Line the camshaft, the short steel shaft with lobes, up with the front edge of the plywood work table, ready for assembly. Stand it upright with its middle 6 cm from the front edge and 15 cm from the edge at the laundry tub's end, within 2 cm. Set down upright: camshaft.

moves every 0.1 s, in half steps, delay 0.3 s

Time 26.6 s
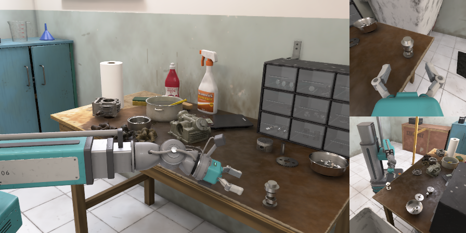C518 R544607434593534487486501401070e474591436

hold
hold
hold
hold
hold
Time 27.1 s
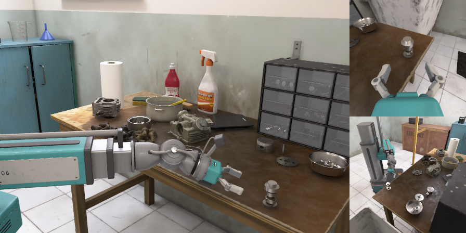C518 R544607434593534487486501401070e474591435

done
